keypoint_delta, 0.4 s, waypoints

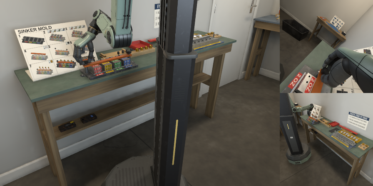R -320 470 1218, -3 100 -2, -81 -3 -58, 22, tips 19 36 148, 31 77 150, 8 77 149, -13 49 75. Base. Camera 1420, 0 49 87, 100 1 0

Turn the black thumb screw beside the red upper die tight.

R500500497494500484509501525t504532488i498483494m499485494r500501496 B500500500
